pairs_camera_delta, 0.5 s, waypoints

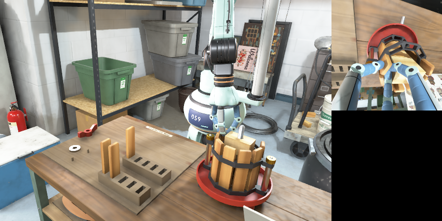R 187 68 781, 7 97 24, 55 16 -82, 8, tips 0 -15 145, 5 8 144, -7 8 144. Base. Camera 549, 4 -92 -39

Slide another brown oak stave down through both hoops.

position x=+1 y=+1 z=-3 rotation rx=-0.2 ry=+0.1 rz=-0.1 grip=+18 thumb thumb_x=+0 thumb_y=-8 thumb_z=+1 index index_x=+13 index_y=+4 index_z=+3 middle middle_x=-12 middle_y=+3 middle_z=+3 | base forward=+0 left=+0 turn_left=+0.0
